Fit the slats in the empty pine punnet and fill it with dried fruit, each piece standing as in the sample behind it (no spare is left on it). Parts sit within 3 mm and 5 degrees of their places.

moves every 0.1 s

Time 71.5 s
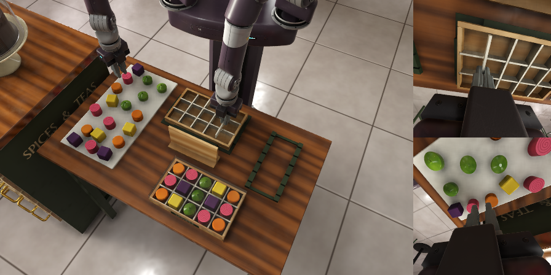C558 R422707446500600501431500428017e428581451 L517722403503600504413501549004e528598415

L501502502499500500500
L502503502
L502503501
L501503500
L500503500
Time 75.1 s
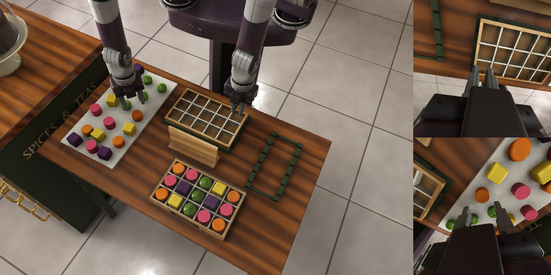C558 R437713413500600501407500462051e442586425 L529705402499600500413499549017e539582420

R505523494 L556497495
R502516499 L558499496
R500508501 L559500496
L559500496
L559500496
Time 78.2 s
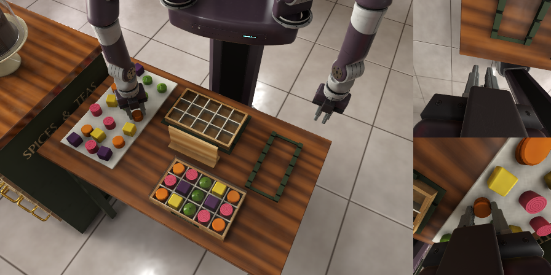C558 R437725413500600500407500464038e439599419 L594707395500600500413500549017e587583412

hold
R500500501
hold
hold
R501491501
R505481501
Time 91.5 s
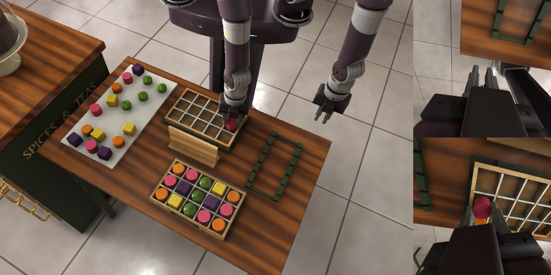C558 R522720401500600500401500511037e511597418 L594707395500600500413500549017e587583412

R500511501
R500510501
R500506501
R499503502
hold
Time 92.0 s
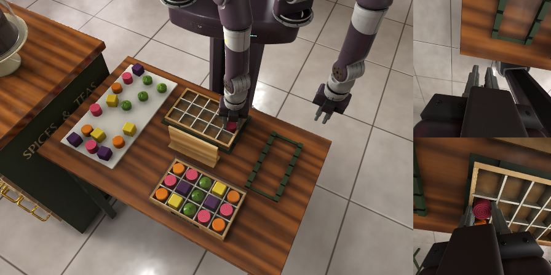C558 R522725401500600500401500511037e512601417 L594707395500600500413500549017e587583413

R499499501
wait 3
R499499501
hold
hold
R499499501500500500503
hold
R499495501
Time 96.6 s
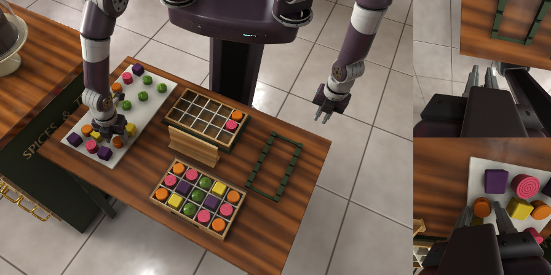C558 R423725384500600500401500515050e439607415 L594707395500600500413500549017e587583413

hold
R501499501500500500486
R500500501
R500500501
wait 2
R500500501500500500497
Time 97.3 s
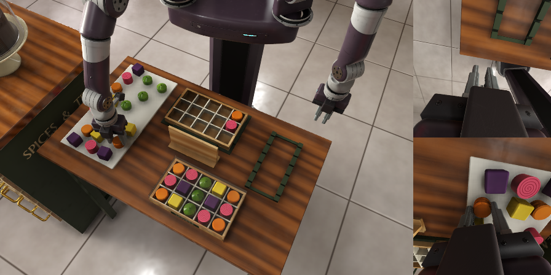C558 R424725384500600500401500515038e439608415 L594707395500600500413500549017e587583413

hold
hold
R500491501
R501481501
R503470503
R509466507
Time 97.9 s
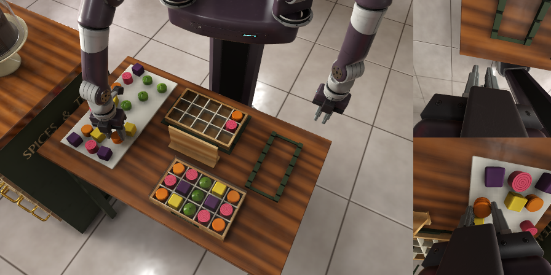C558 R425716385500600500401500515038e440601417 L594707395500600500413500549017e587583413

R520474516
R531486524500501500500
R540494528
R545497528500501499500
R549498525500502499500
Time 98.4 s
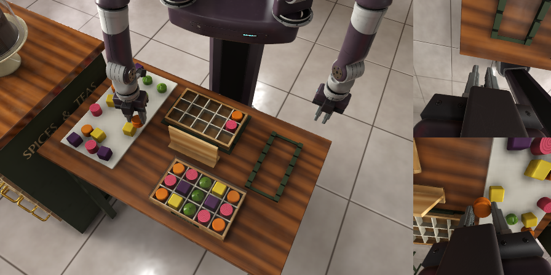C558 R444710398500600499401500517038e450588420 L594707395500600500413500549017e587583413

R551499520
R553500514501501500500
R554500508501501500500
R556499500500502499500
R555499495500502499500
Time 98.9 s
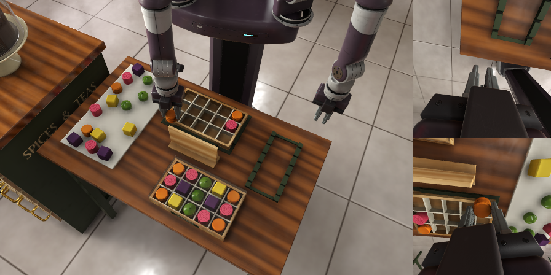C558 R473710402499600500402499520038e471585417 L594707395500600500413500549017e587583412

R554499490
R553500487500501499500
R553500485500502499500
R553499484
R552499484500501499500
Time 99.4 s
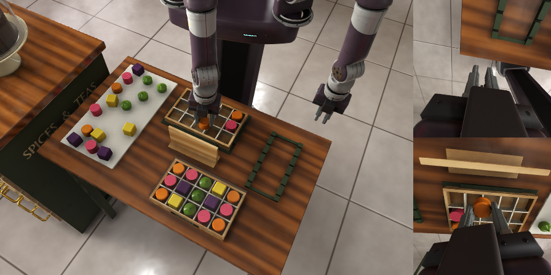C558 R498710395499600500403499522038e492588417 L594707395500600500413500549017e587583413

R548501486500502499500
R537508489
R526515492
R513517496
R505514499
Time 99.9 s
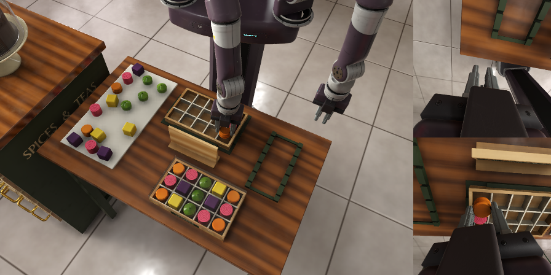C558 R515717390499600501403499524038e504596416 L594707395500600500413500549017e587583413

R501507500499500499500
hold
hold
R499504501
R499509501
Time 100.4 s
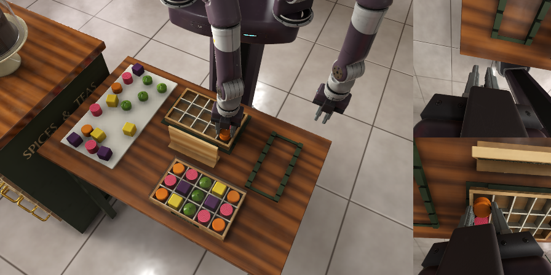C558 R516719390500600500403500524038e504598415 L594707395500600500413500549017e587583413

R499512501
R499512501
R499510501
R500506501
R500502501
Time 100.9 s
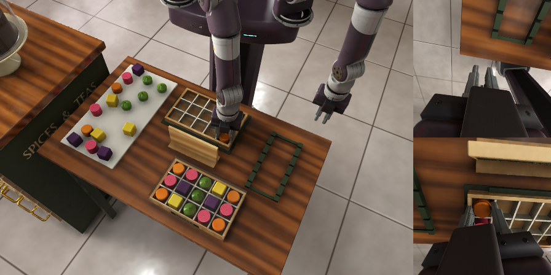C558 R516725389500600500403500524038e505603414 L594707395500600500413500549017e587583413

hold
hold
R499499501500500500503
hold
R499495501
R499488501
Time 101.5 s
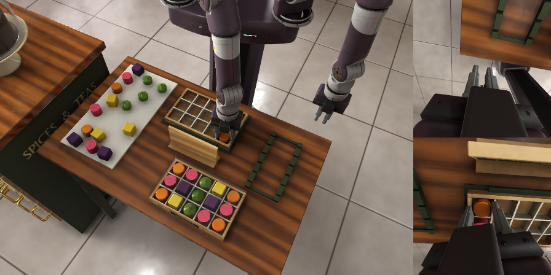C558 R515723390500600500403500524041e505603414 L594707395500600500413500549017e587583413

R497482503
R491479506
R481483512
R469491519500501500500
R460497524500501500509
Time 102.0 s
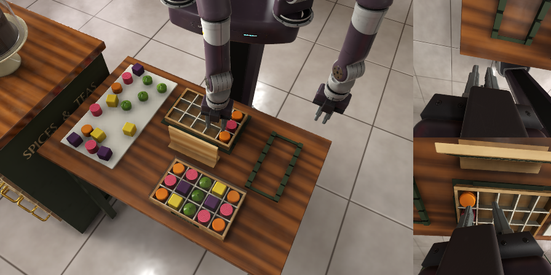C558 R505716396500600500403500525041e499593416 L594707395500600500413500549017e587583412

R456499527
R456500527
R455500527500501500500
R455500527
R455500527
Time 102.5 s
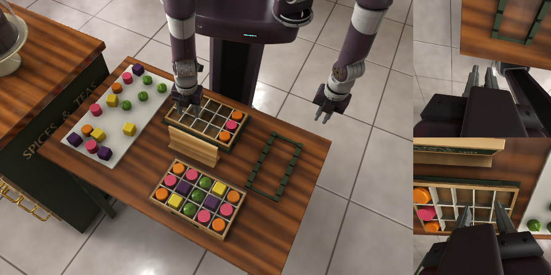C558 R482716410501600500403501526050e482590415 L594707395500600500413500549017e587583413

R455499527
R455499527501501501500
R455500527
R455500528500501501500
R455500528
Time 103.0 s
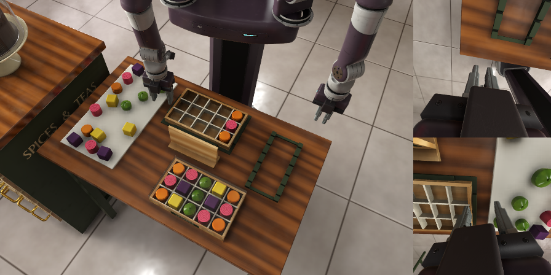C558 R458716424501600500404501527050e458589420 L594707395500600500413500549017e587583412

R455500527500501501500
R458500526
R465501522
R475504515
R486507508
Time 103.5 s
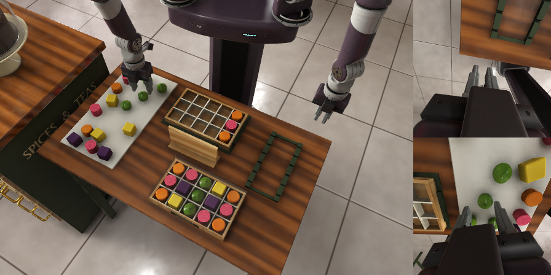C558 R441717435501600499404501527050e436590430 L594707396500600500413500549017e587583412

R494506504
R498503502
hold
hold
hold
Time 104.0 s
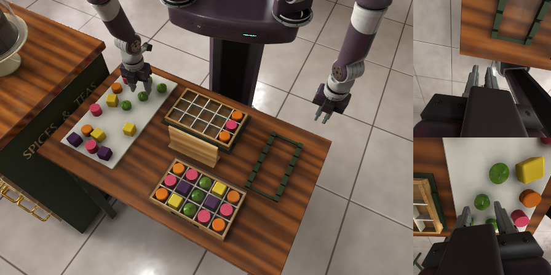C558 R439719436500600500404500527050e434592431 L594707395500600500413500549017e587583412

R500504500
R500508500
R500511501
R500511501
R500509501
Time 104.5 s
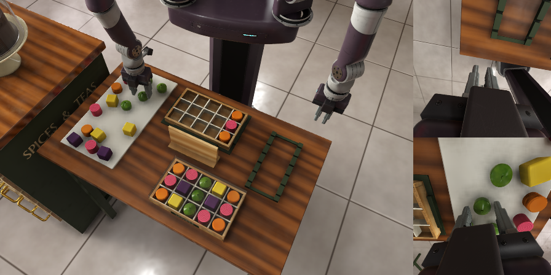C558 R439724436500600500404500527050e433597429 L594707395500600500413500549017e587583412

R500506501
R500503501
hold
hold
R500499501500500500485
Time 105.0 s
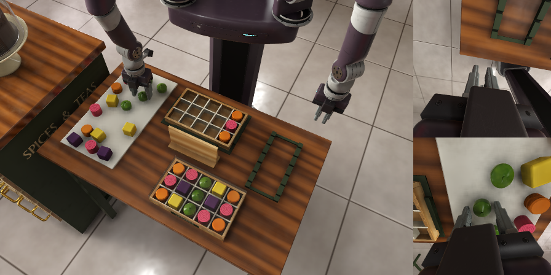C558 R439725436500600500404500527048e433599428 L594707395500600500413500549017e587583412

R500500501
hold
R500500501500500500497
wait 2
R502491500
R506482499500501500500
R518477497500504500500
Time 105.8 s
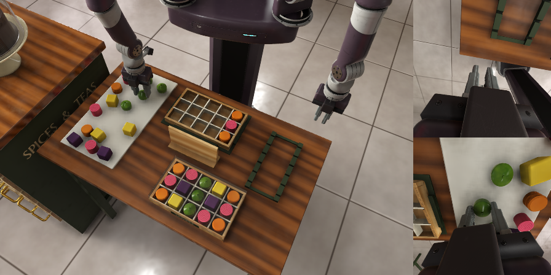C558 R440721435500600500404500528037e434595429 L594707395500600500413500549017e587583412

R533478495500507500500
R545486492500509500500
R552495491500511500500
R555499491500512499500
R556499491499511499500
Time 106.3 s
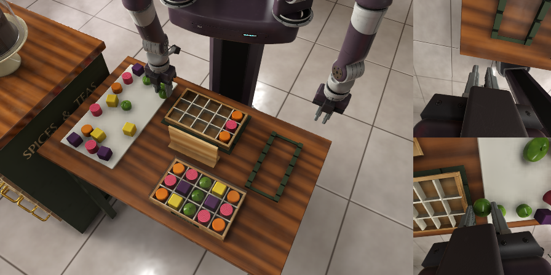C558 R464716431499600501411499545037e461590420 L594707395500600500413500549017e587583412

R556499491499511499500
R556500491499511499500
R555500491499512498500
R553500491500511498500
R547501491500510498500
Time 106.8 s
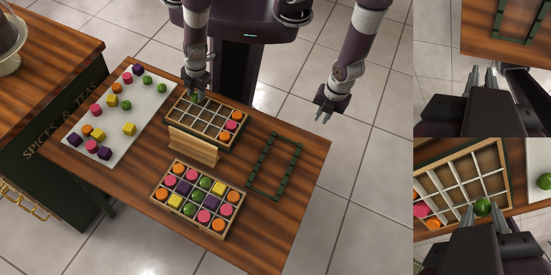C558 R493716426499600500422499562037e494589421 L594707395500600500413500549017e587583412

R540502493500509498500
R527504496500506499500
R514506498
R506505499499501499500
hold
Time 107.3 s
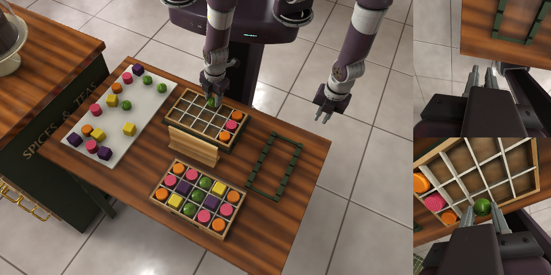C558 R506718423499600500428499569037e505591423 L594707395500600500413500549017e587583412

hold
hold
R499504501
R498509501
R498511501
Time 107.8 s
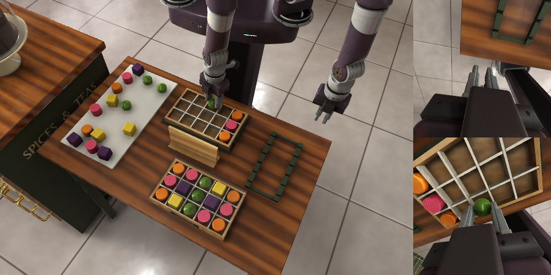C558 R506720423500600500428500570037e506594422 L594707395500600500413500549017e587583412

R499512502
R499510501
R499507501
hold
hold
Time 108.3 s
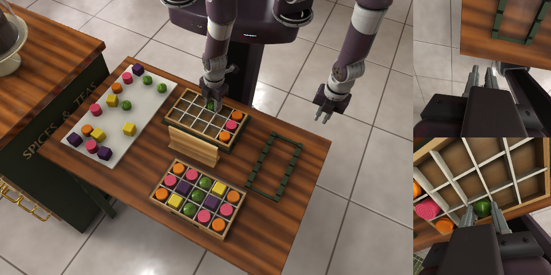C558 R505725423500600500428500570037e506598420 L594707395500600500413500549017e587583412

hold
R500500501500500500504
hold
hold
hold
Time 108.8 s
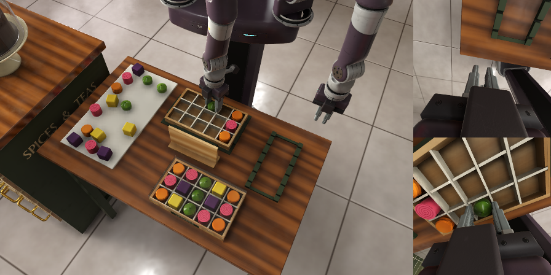C558 R506725423500600500428500570041e506598420 L594707395500600500413500549017e587583412

R499498502
R499490501
R499481501
R498472501
R495468499500499500500
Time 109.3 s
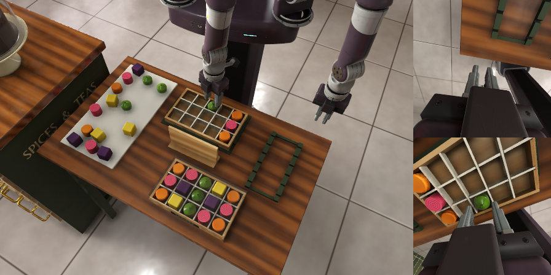C558 R505718423500600500428500570041e505591423 L594708395500600500413500549017e587583412

R484476495500497500500
R472487491500496500500
R460495487501494500500
R452498484500492500506
R448500483500492500500
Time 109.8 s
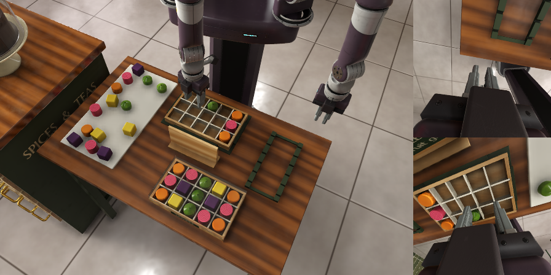C558 R486711417501600500421501561047e487584421 L594707395500600500413500549017e587583412

R448500483500492501500
R448499482500492501500
R448498481500492501500
R448498480500492500500e459503506 Le500500499
R448498480499492500500
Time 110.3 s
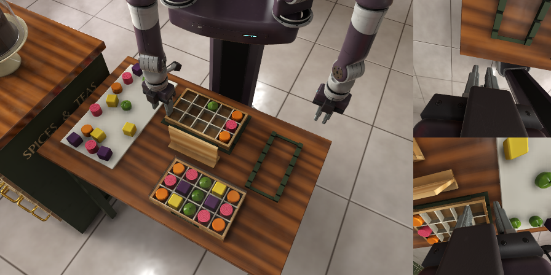C558 R459711407501600500413500549047e463586420 L594707395500600500413500549017e587583412

R447498481499491500500
R447499483500491501500
R452500485500493501500
R457502486500494501500
R469509490500495501500
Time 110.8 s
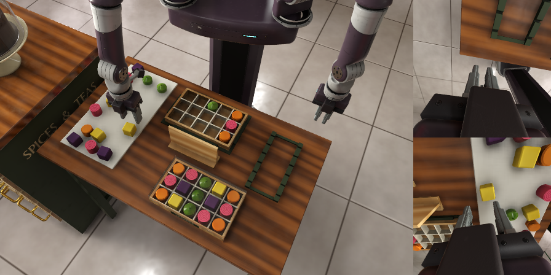C558 R435712398501600501407501536047e446590423 L594707395500600500413500549017e587583412

R481517495499497501500
R491518498
R497514500
R500507501500500501500
hold
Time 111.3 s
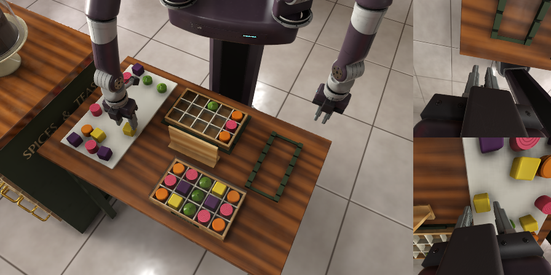C558 R431719397500600500406500534047e443597421 L594707395500600500413500549017e587583412

hold
hold
R500504500
R500509500
R500511501
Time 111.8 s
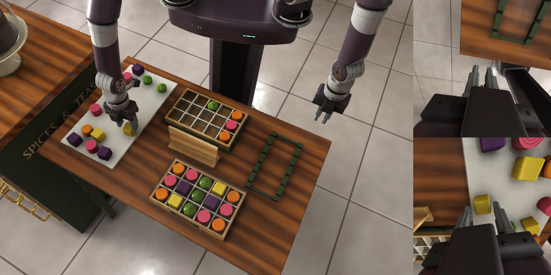C558 R432721397500600500406500534047e442599420 L594707395500600500413500549017e587583412

R500511501
R500509501
R500506501
hold
hold
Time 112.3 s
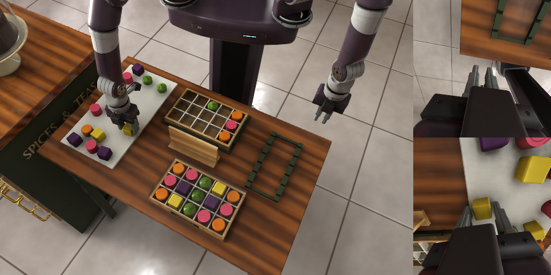C558 R432725397500600500406500534047e442603419 L594707395500600500413500549017e587583412

R500499501500500500487
hold
R500500501
hold
R500500501500500500497
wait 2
R500492501
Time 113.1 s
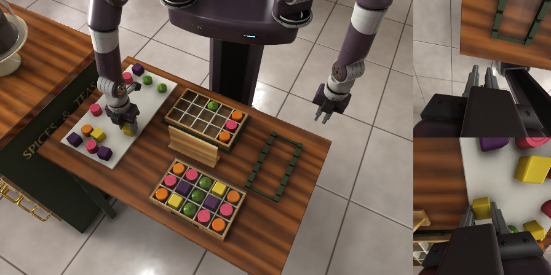C558 R432725397500600500406500534036e442603419 L594707395500600500413500549017e587583412

R501482501
R503471501499498500500
R508465502500496500500
R517472505500492500500
R527484507500488500500
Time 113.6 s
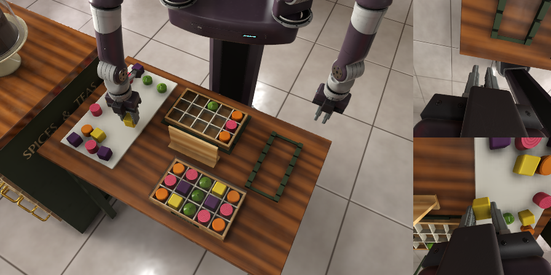C558 R437711399500600500403500526036e446590422 L594707396500600500413500549017e587583412

R534493509500484500500
R537497509501482500500
R538499509501482499500
R538499510500482499500
R538500510500481499500
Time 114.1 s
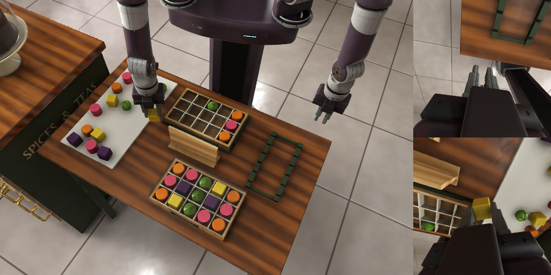C558 R457710403500600500400500493036e459586421 L594707395500600500413500549017e587583412

R538499510500481500500
R538499510500482500500
R539499510500482499500
R539500510500482499500
R539499510500481499500
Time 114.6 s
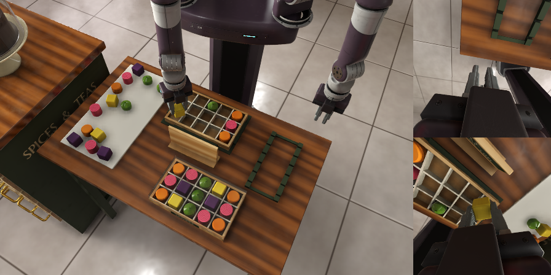C558 R478710408500600500408500460036e475585421 L594707395500600500413500549017e587583412

R538499510500481500500
R538499510500482500500
R539499510500482500500
R539499510500482499500
R538500510500481499500
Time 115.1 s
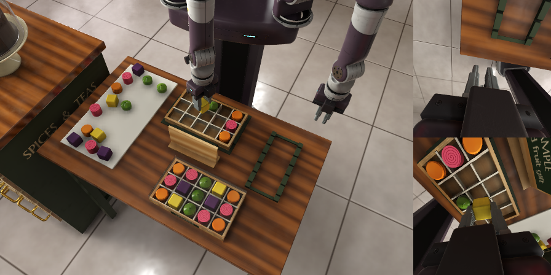C558 R498710413500600500427500431036e492584424 L594707395500600500413500549017e587583412

R538500510500481499500
R536500509500483500500
R533502509500485500500
R526509507500488499500
R518516505500491499500
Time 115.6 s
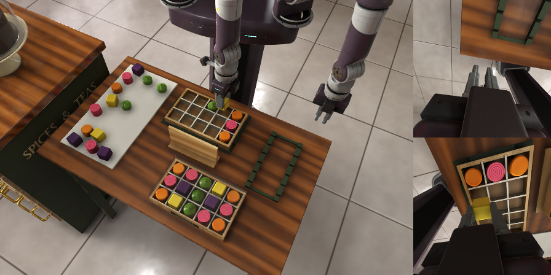C558 R515713417500600500449500414036e507586428 L594707395500600500413500549017e587583412

R509517502
R503513501
R500507501
hold
hold
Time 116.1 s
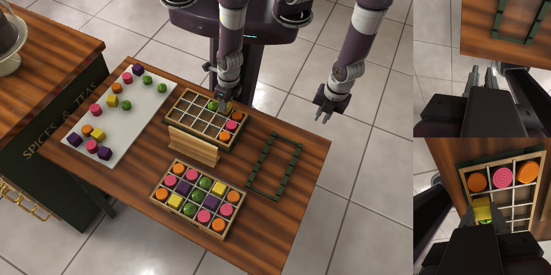C558 R516718417500600500451500413036e510592426 L594707395500600500413500549017e587583412

hold
R500504501
R500509501
R499511502
R499512502
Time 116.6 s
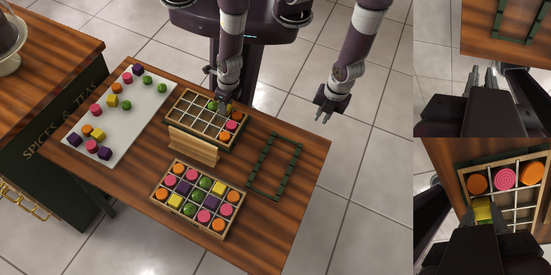C558 R516722418500600500451500413036e511595425 L594707395500600500413500549017e587583412

R499510501
R500506501
hold
R499500501
hold
hold
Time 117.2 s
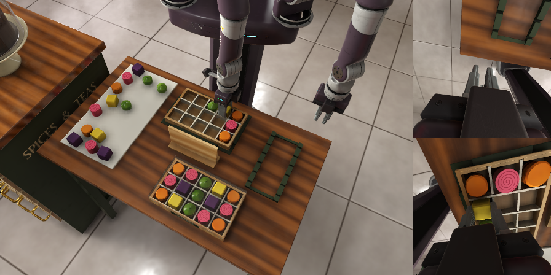C558 R516724418500600500451500413036e512598424 L594707395500600500413500549017e587583412

R500499501500500500503
hold
R500498501
R499491501
R499483501
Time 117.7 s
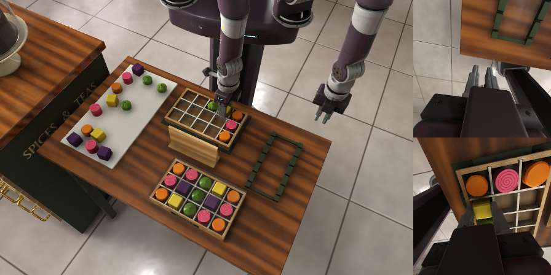C558 R516723417500600500451500413039e511597424 L594707395500600500413500549017e587583412

R496475502e496476503 Le500500501
R492472503500501500500
R480480506500504500500
R466492510500506500500
R456497513500508500500
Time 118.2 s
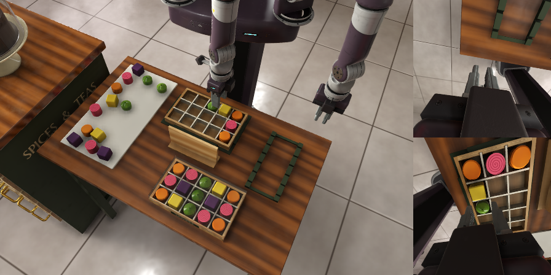C558 R508712420500600500447500415039e505586425 L594708395500600500413500549017e587583412

R450499515500509500511
R448500515500510500500
R447500516500510501500
R448500517500510501500
R448500520500510501500
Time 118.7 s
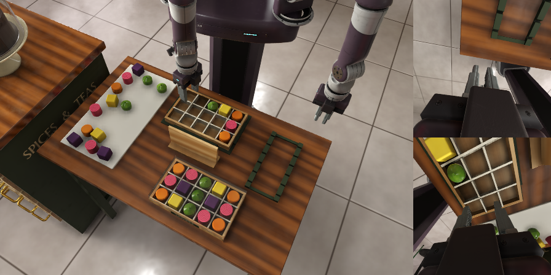C558 R484712427501600500434501425050e481586421 L594707395500600500413500549017e587583412

R450500524500510501500
R453500527500510501500
R461500530500509502500
R469501531500507502500
R479506526500505501500
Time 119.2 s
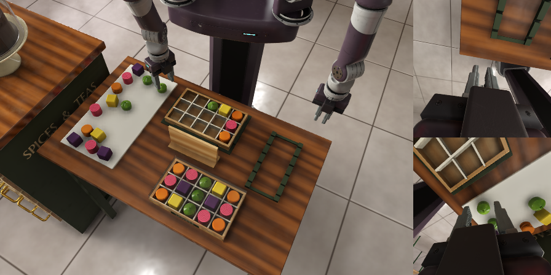C558 R459713441501600499422500438050e452588427 L594707395500600500413500549017e587583413

R488512519501504501500
R494514510
R498512504
R500507501
hold
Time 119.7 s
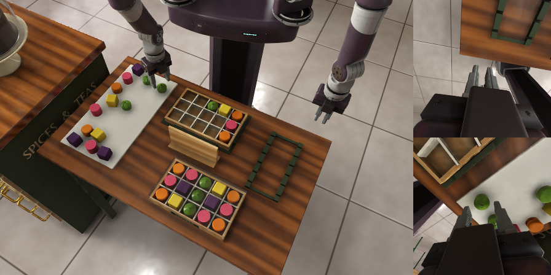C558 R456718446500600500419501441050e445595427 L594707395500600500413500549017e587583412

hold
hold
R500504502
R501509502
R501512501
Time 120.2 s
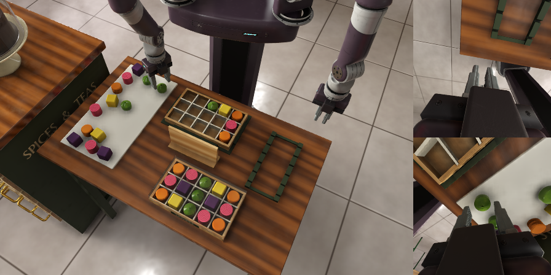C558 R456721446500600501419501441050e445598426 L594707395500600500413500549017e587583412

R500512500
R500509501
R500506502
R500503501
hold
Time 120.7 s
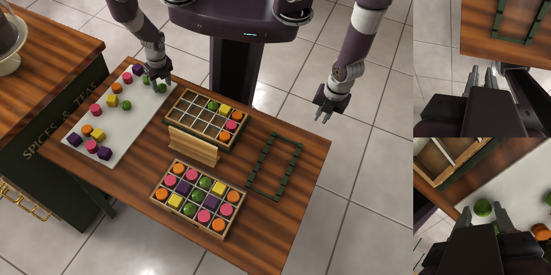C558 R456725446500600500419500441050e444603425 L594707395500600500413500549017e587583413

hold
R500499501499500500485
hold
hold
R500500501
hold
R500500501500500500497
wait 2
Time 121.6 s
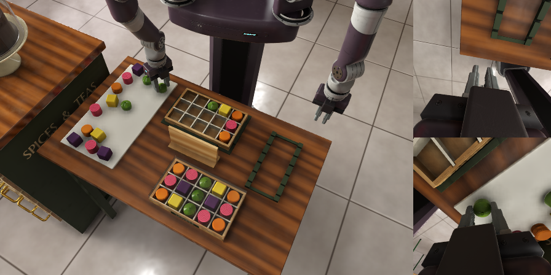C558 R457725446500600500419500441037e444603425 L594707395500600500413500549017e587583412

R500492500
R502485498
R509479490
R517478481500501500500
R525485471500502500500
